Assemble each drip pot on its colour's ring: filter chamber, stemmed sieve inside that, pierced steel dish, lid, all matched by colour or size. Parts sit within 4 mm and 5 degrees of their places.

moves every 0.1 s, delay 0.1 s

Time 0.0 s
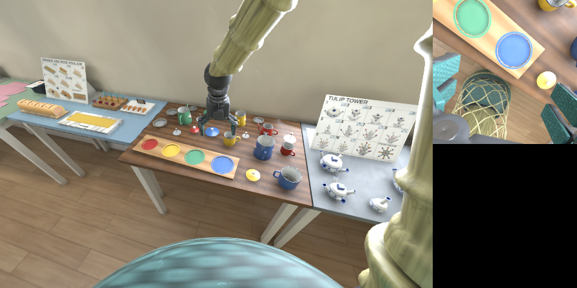C545 R500610376500600499600500503112e544466305

hold
B500500503
B500500511
B500500521
R498500500 B500500531
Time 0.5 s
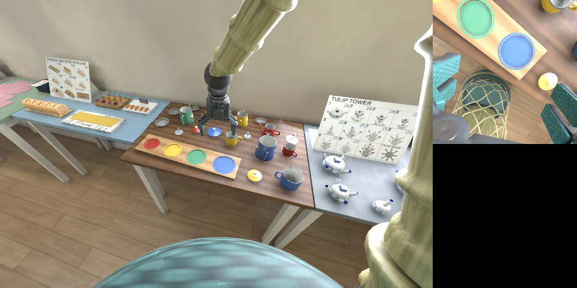C545 R500610376500600499600500503112e544466305

B500500541
B500500550
R499500500 B500500558
B500500565
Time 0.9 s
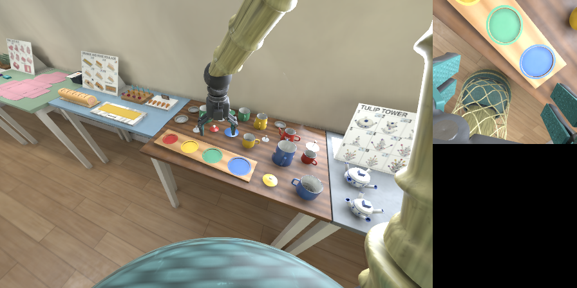C545 R500610376500600499600500503112e544466305

R498500500 B500500570
B500500574
B500500577
B500500578
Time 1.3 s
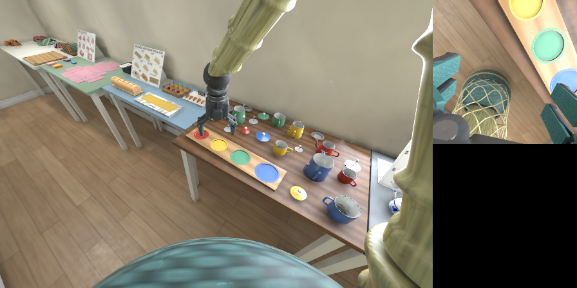C545 R499610376500600499600500503112e544466305

B500500578
B500500576
B500500573
B500500568
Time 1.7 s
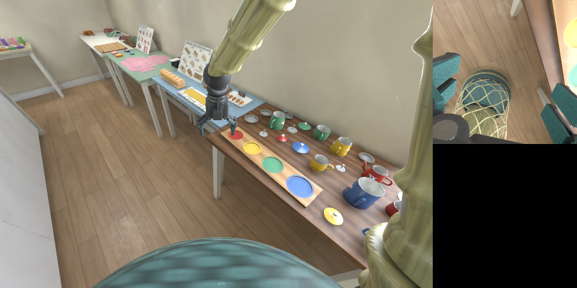C545 R500610376500600499600500503112e544466305

B500500562
B500500555
R501500499 B500500548
B500500538
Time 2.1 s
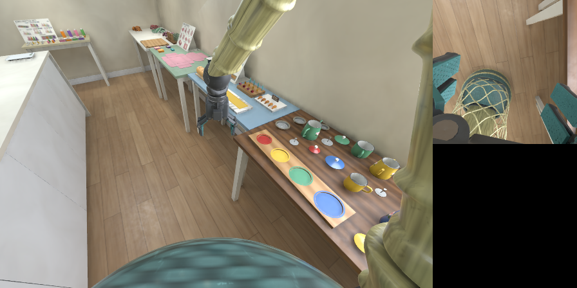C545 R500610376500600499600500503112e544466305

B500500528
R501499500 B500500518
B500500508
R502500500 B503500501
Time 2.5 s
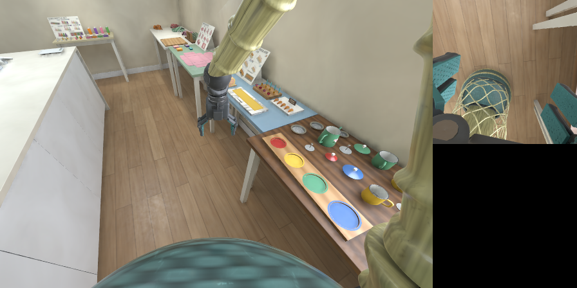C545 R500610376500600499600500503112e544466305

B510500499
B518500500
R499501502 B525500500
B532500500
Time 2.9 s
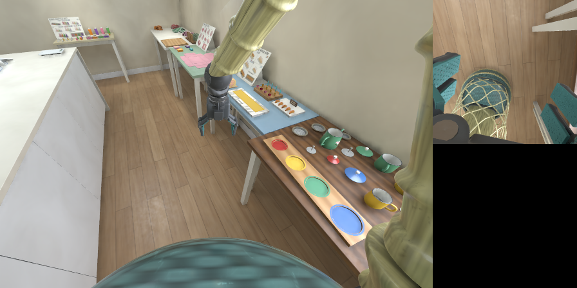C545 R500610376500600500600500503112e544466305

B539500500
B545500500
B550500500
B555500500
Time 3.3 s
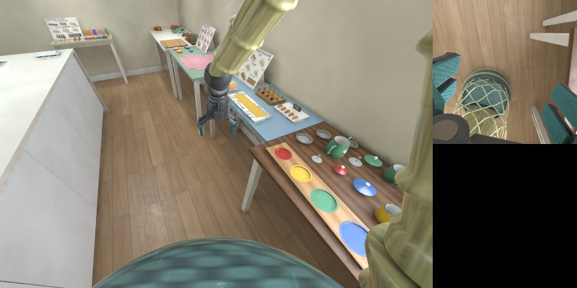C545 R500610376500600499600500503112e544466305

B560500500
B564500500
B566500501
B568500501
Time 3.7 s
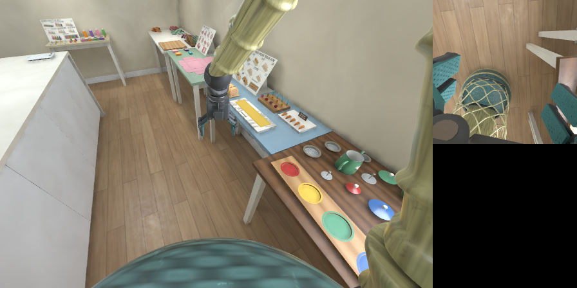C545 R500610376500600499600500503112e544466305

B569500501
B569500500
B568500500
B566500500
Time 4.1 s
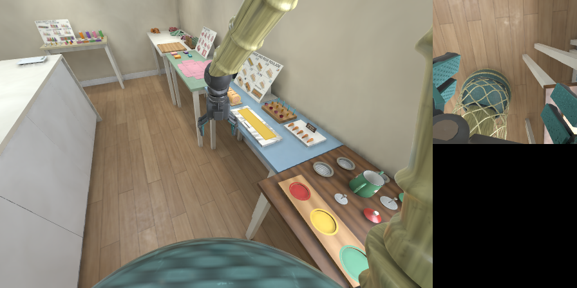C545 R500610376500600499600500503112e544466305

B563500501
B560500501
B556500500
B551500500
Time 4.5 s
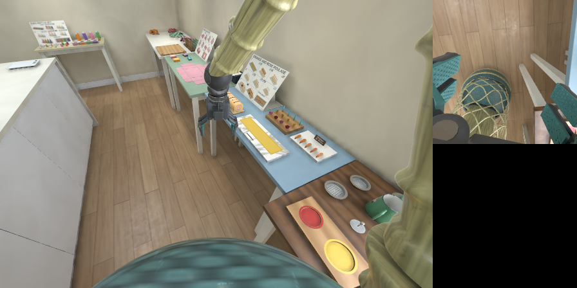C545 R500610376500600499600500503112e544466304

B546500501
B540500501
B533500500
B526500500
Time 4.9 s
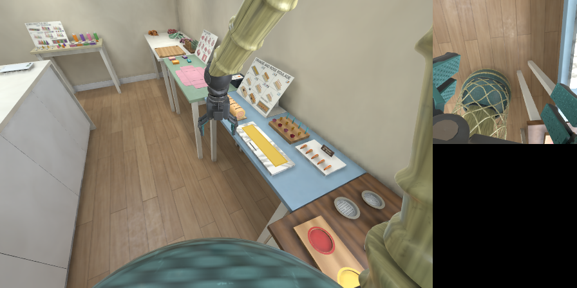C546 R500610376500600499600500503112e544466304

B518500500
B511500500
B504500499
B500500495
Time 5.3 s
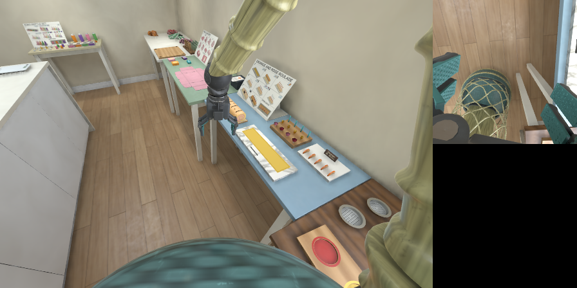C545 R500610376500600499600500503112e544466304

B499500488
B500500481
B500500474
R501500500 B499500466
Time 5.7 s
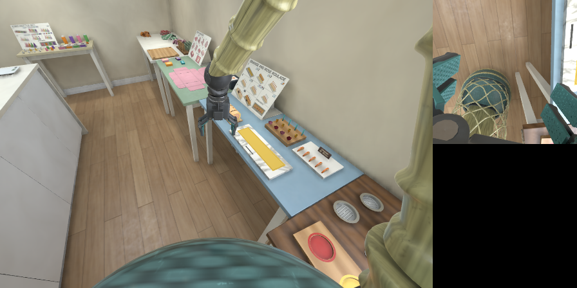C545 R500610376500600499600500503112e544466305

B499500459
R501499499 B500500454
B500500448
B500500442
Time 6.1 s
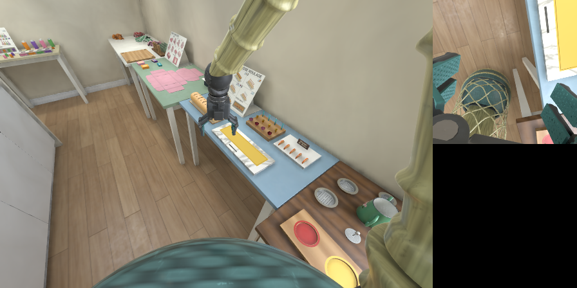C545 R501610376500600499600500503112e545466305

B500500437
R501499499 B500500432
B500500429
B500500426
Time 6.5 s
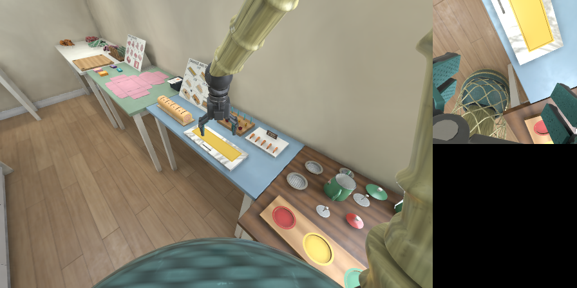C545 R501610376500600499600500503112e545466305

B500500422
B500500419
B500500419
R500500500 B500500418
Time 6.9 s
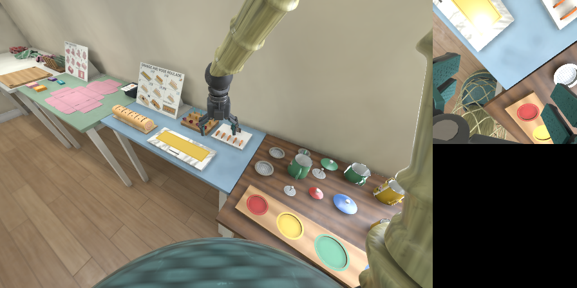C545 R501610376500600499600500503112e545466305

B500500417
B500500418
B500500420
B500500421
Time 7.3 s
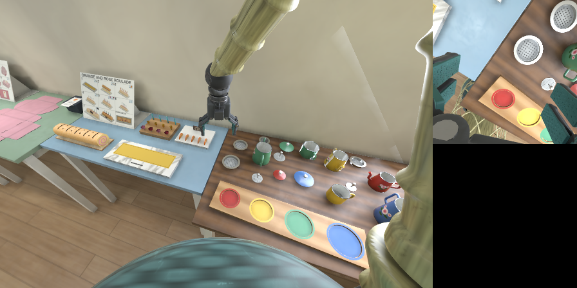C545 R501610376500600499600500503112e545466305

B500500424
B500500427
B500500430
B500500434
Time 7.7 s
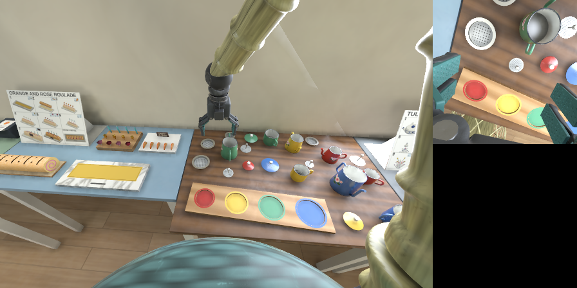C545 R501610376500600499600500503112e545466305

B500500440
B500500445
B500500450
R499500500 B500500456
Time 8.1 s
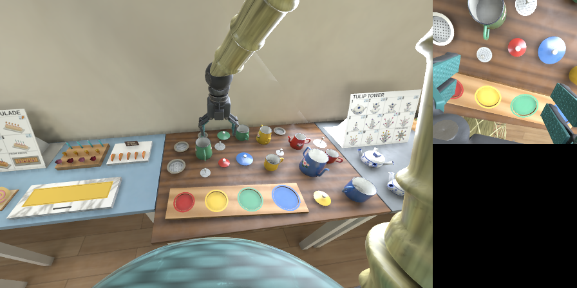C545 R501610376500600499600500503112e545466305

B500500463
R498500500 B500500470
B500500477
B500500484
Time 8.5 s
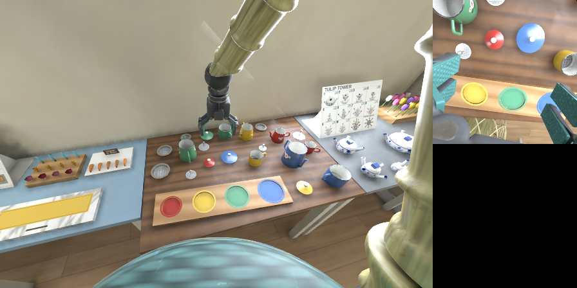C545 R500610376500600499600500503112e544466305

R499500499 B500500491
hold
R499499500
hold
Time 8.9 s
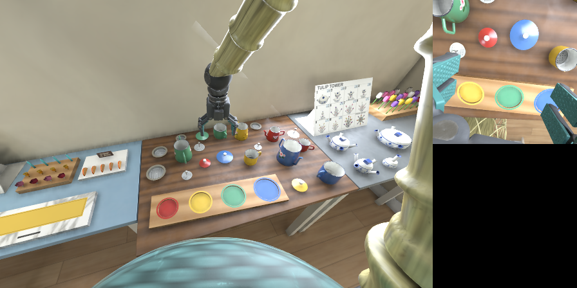C545 R500610376500600499600500503112e544466305

hold
hold
hold
R497501500500499500500
R493503502499498500500e500504507
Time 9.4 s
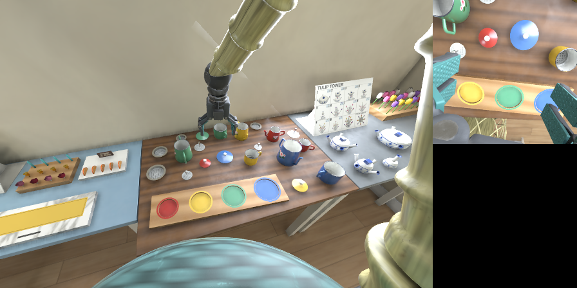C545 R500610376500600499600500504112e544466305

R488505503499497499500e501508512
R484508504499496499500e502511516
R480509506498495499500e501514520
R476510507498494499500e501517524
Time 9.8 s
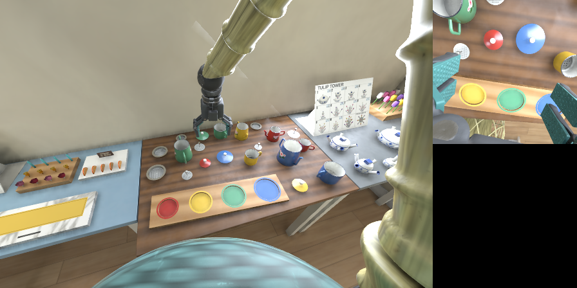C545 R493613378501600497600499509112e544470312

R472511508499493499500e502520527
R470512509499493500500e503523529
R468512510499493500500e503526530
R468511511500493500500e503528530
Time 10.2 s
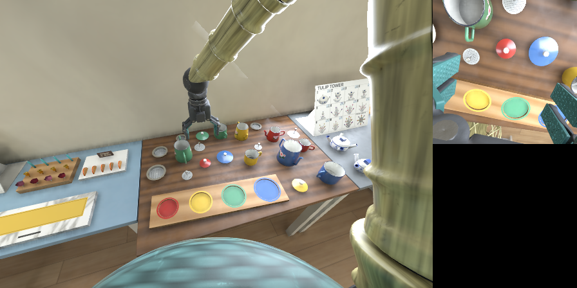C545 R480618382503600495598498520112e545481325

R467511512500494501500e503529529
R468510512501495501500e503529528
R470509513501496501500e503530526
R473507513501497502500e503529523
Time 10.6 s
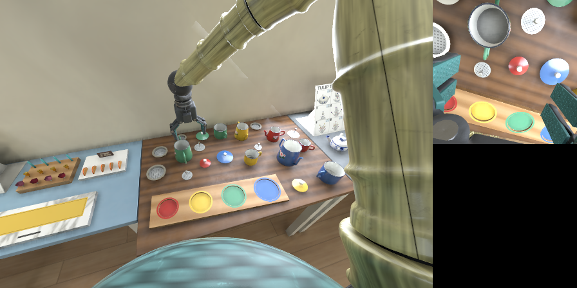C545 R466622388503600496596498528112e546494337

R476506513502497502500e504527521
R480505513e504524518
R483504511502499501500e503522515
R486503509e503518512
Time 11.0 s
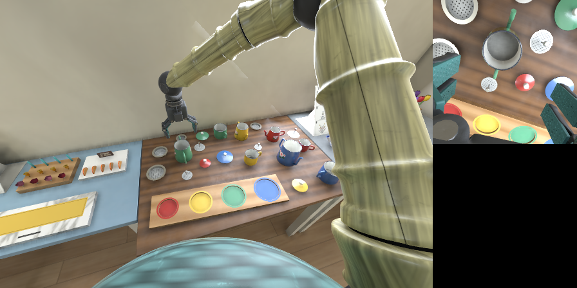C545 R457624393501600498595499531112e547505345

R490502507502500501500e502513509
R493501504e502509505
R497501502e501505502
R499500501500500501500e501501501
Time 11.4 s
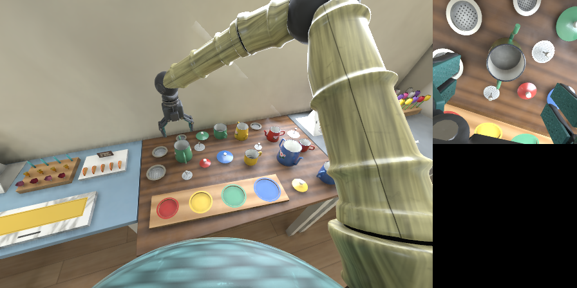C545 R454625396501600500595499531112e547509348

hold
hold
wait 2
R500502500
R500508500
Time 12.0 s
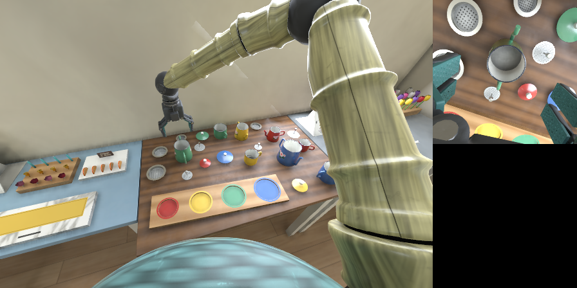C545 R454625396500600500595500531112e548510348

R500515499
R500523498
R501529498e494513507
R501528498e495514507
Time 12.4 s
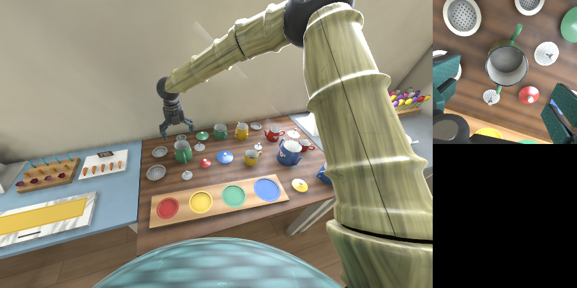C545 R454634395500600500595500531112e545514350

R501523499e495512506
R500515500e497508504
R500507500e498504502
Re499501500
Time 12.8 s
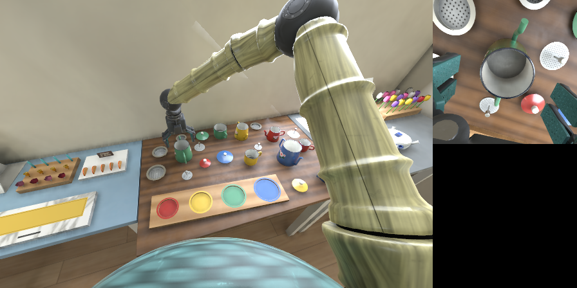C545 R454642395500600500595500531112e544518352

R500500499
hold
hold
R500501501500500500494
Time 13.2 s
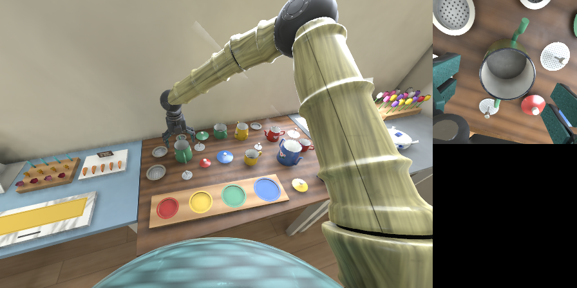C545 R454642395500600500595500531112e544517352

R500504502
R500509503500499499500
R500514504
R500516502
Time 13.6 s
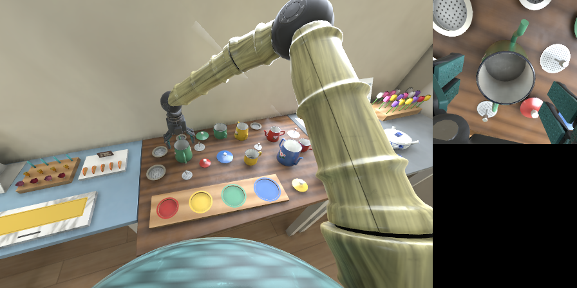C545 R454646396501600500595499532106e542520353

R500515500e499509504
R500509500
R500505500
hold
